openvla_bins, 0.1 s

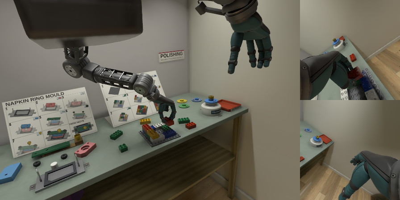R 267 -95 445, 9 94 32, 86 -24 45, 96, tips 15 -12 123, 21 106 124, 4 106 125, -13 107 122. L 87 94 779, 9 94 32, -87 23 -44, 27, tips 15 -25 124, 23 -67 125, 7 -67 125, -10 -42 56. Base. Camera 430, -9 -94 -32

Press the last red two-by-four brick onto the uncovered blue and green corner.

128 128 128 128 128 128 255 128 128 128 128 128 128 128 128 128 128 128 128 130 130 128 128 130 129 32 128 128 128 128 128 128 128 128 128 128 128 128 128 128 128
